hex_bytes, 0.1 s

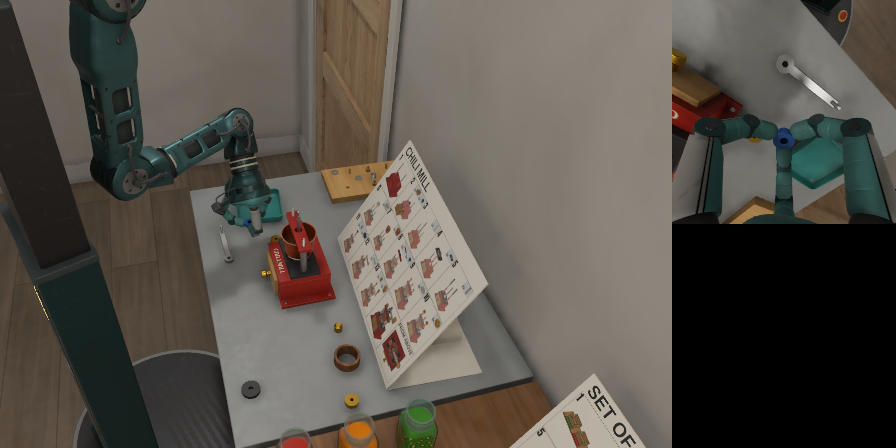R -171 973 1061, -2 100 1, -42 -2 91, 17, tips 0 -17 135, 15 8 136, -14 8 136. Base. Camera 1025, 2 67 74, 100 -3 0

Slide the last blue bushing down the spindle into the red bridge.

7C87CB6BC7ED82D728FBD800800800800800800800800800800800800
